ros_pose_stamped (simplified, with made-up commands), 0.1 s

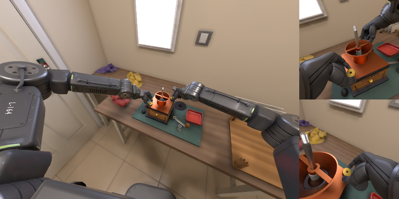R 609 -49 131, 5 43 -90, 99 -12 -1, 10, tips 13 24 105, 13 57 105, 5 36 60, -8 33 52, -18 33 48. L 540 83 130, -12 -41 -90, -97 24 1, 10, tips 12 -24 104, 13 -56 105, 5 -37 59, -8 -34 52, -17 -33 48. Base. Camera 135 15 573, 70 13 -70, 18 -98 0
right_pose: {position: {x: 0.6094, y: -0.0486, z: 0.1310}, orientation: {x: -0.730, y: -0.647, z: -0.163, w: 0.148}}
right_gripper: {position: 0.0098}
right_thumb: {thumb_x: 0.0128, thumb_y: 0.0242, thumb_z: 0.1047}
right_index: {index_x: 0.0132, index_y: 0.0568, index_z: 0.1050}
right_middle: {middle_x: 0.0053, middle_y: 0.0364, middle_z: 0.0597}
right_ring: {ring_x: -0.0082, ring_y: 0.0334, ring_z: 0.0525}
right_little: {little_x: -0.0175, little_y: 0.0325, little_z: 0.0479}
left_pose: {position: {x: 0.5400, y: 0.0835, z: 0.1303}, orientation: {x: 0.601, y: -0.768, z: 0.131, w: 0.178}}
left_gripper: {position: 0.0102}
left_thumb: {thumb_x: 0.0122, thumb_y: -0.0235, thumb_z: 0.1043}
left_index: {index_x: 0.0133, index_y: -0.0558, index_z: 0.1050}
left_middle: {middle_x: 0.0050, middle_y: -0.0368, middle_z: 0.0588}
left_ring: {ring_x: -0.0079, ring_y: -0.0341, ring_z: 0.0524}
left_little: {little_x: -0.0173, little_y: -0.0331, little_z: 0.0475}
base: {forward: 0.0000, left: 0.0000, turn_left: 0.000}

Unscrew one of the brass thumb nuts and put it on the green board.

right_pose: {position: {x: 0.6103, y: -0.0489, z: 0.1306}, orientation: {x: -0.572, y: -0.791, z: -0.124, w: 0.182}}
right_gripper: {position: 0.0000}
right_thumb: {thumb_x: 0.0141, thumb_y: 0.0395, thumb_z: 0.1001}
right_index: {index_x: 0.0148, index_y: 0.0437, index_z: 0.1015}
right_middle: {middle_x: 0.0053, middle_y: 0.0364, middle_z: 0.0574}
right_ring: {ring_x: -0.0082, ring_y: 0.0334, ring_z: 0.0505}
right_little: {little_x: -0.0168, little_y: 0.0336, little_z: 0.0461}
left_pose: {position: {x: 0.5400, y: 0.0832, z: 0.1301}, orientation: {x: 0.749, y: -0.624, z: 0.170, w: 0.142}}
left_gripper: {position: 0.0000}
left_thumb: {thumb_x: 0.0141, thumb_y: -0.0376, thumb_z: 0.1001}
left_index: {index_x: 0.0143, index_y: -0.0415, index_z: 0.1009}
left_middle: {middle_x: 0.0049, middle_y: -0.0368, middle_z: 0.0564}
left_ring: {ring_x: -0.0079, ring_y: -0.0341, ring_z: 0.0507}
left_little: {little_x: -0.0171, little_y: -0.0332, little_z: 0.0461}
base: {forward: 0.0001, left: -0.0001, turn_left: 0.000}
